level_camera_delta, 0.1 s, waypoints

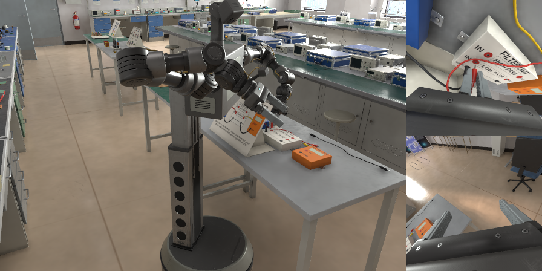R 245 380 985, 79 57 -21, -30 6 -95, 110. L 406 752 1806, -36 79 -50, 81 0 -59, 11. Base. Camera 838, 0 42 91, 100 1 0

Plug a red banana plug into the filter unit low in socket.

R500500499 L499505499500501499489 B500500500
